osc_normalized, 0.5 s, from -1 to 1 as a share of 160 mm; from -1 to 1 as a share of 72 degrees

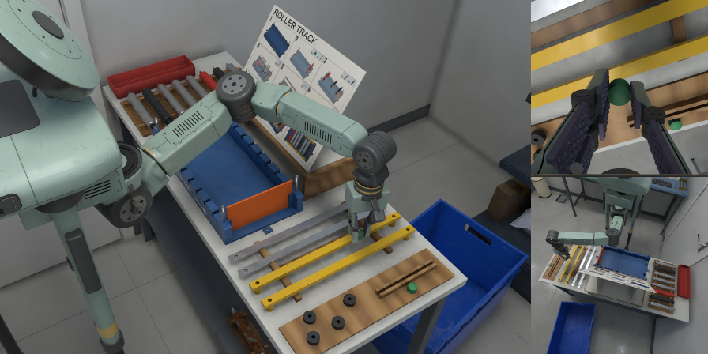R 696 -293 117, 1 -1 -100, 94 -33 1, 20. Base. Camera 63 -889 1076, 38 62 -68, 86 -51 1

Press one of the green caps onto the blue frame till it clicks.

[-0.276, 0.685, 0.094, 0.000, 0.000, 0.000, 0.83, 0.000, 0.000, 0.000]
